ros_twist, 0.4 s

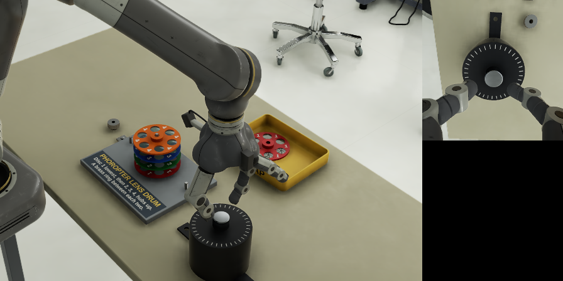R 299 -438 159, 0 0 -100, 99 -12 0, 42, tips 0 -34 176, 30 124 157, 0 31 178, -30 125 157. Camera -417 -1040 1043, 59 52 -62, 68 -73 3

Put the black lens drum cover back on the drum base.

twist: {linear: {x: 0.005, y: 0.001, z: -0.073}, angular: {x: 0.00, y: 0.00, z: 0.00}}
gripper: {position: 0.042}
thumb: {thumb_x: 0.000, thumb_y: 0.000, thumb_z: 0.000}
index: {index_x: 0.000, index_y: 0.000, index_z: 0.000}
middle: {middle_x: 0.000, middle_y: 0.000, middle_z: 0.000}
ring: {ring_x: 0.000, ring_y: 0.000, ring_z: 0.000}
